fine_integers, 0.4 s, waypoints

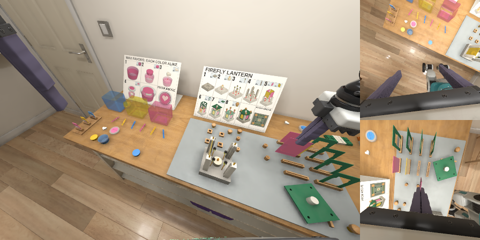R 381 -446 185, 0 -1 -100, -92 39 0, 1. L 331 290 404, 0 0 -100, 18 -98 0, 128. Base. Camera 151 -3 545, 70 -3 -72, -4 -100 0
38122,-44613,18456,17362,-26081,146,91,33079,29016,40395,-31254,-2880,43,12800,0,0,0

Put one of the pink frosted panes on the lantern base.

40045,-30162,24432,17272,-25762,464,0,33067,29023,40320,-31264,-2879,46,12800,-3,-1,-2
